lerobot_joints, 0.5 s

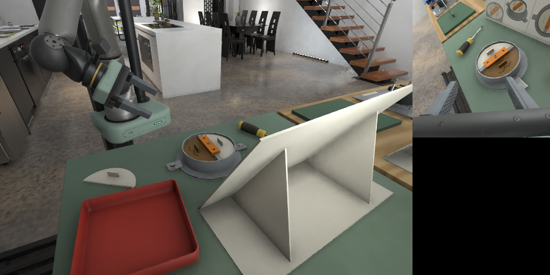R joints 30 12 -5 112 59 75 82, 490 -89 171, 41 71 -57, 68 -66 -33, 78. Torso joints 417. Base. Camera 981 -338 388, -63 57 -52, 68 74 -1
{"j1.pos": 30.0, "j2.pos": 12.2, "j3.pos": -5.2, "j4.pos": 112.3, "j5.pos": 59.0, "j6.pos": 75.3, "j7.pos": 81.6, "grip.pos": 71, "t1.pos": 416.8, "forward.pos": 0.0, "left.pos": 0.0, "turn_left.pos": 0.0}

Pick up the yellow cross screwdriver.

{"j1.pos": 22.5, "j2.pos": 11.7, "j3.pos": -1.9, "j4.pos": 113.7, "j5.pos": 29.4, "j6.pos": 66.7, "j7.pos": 57.7, "grip.pos": 47, "t1.pos": 416.8, "forward.pos": -0.1, "left.pos": -0.3, "turn_left.pos": 0.0}
